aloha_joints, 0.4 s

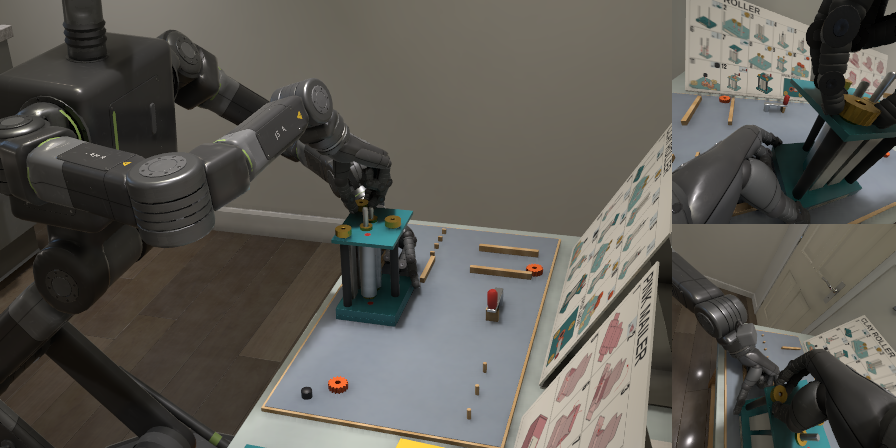R joints 97 24 -87 106 73 -62 36, 456 48 169, 0 0 -100, 63 78 1, 16, tips 14 30 124, 24 62 126, 5 59 124, -10 43 56, -22 41 51. L joints 35 43 -50 110 43 -37 72, 487 55 28, 2 -77 -64, -100 -1 -1, 67, tips 16 8 124, 17 -103 125, 6 -45 63, -10 -43 56, -22 -42 51. Torso joints 251. Base. Camera 895 -1253 821, -31 84 -45, 94 32 -6
[0.618, 0.747, -0.872, 1.923, 0.746, -0.643, 1.258, 0.70, 0.016, 0.008, 0.124, 0.017, -0.103, 0.125, 0.006, -0.045, 0.063, -0.010, -0.043, 0.056, -0.022, -0.042, 0.051, 1.693, 0.424, -1.510, 1.855, 1.270, -1.085, 0.620, 0.16, 0.014, 0.030, 0.124, 0.024, 0.062, 0.126, 0.005, 0.059, 0.124, -0.010, 0.043, 0.056, -0.022, 0.041, 0.051, 0.251, 0.000, 0.000, 0.000]

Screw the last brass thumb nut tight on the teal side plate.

[0.620, 0.744, -0.873, 1.919, 0.748, -0.650, 1.261, 0.55, 0.018, -0.019, 0.127, 0.014, -0.083, 0.129, 0.006, -0.045, 0.062, -0.010, -0.043, 0.056, -0.021, -0.041, 0.052, 1.741, 0.316, -1.552, 1.915, 1.049, -1.384, 1.293, 0.01, 0.021, 0.058, 0.113, 0.021, 0.045, 0.119, 0.006, 0.050, 0.119, -0.011, 0.043, 0.055, -0.021, 0.041, 0.051, 0.250, 0.000, 0.000, 0.000]
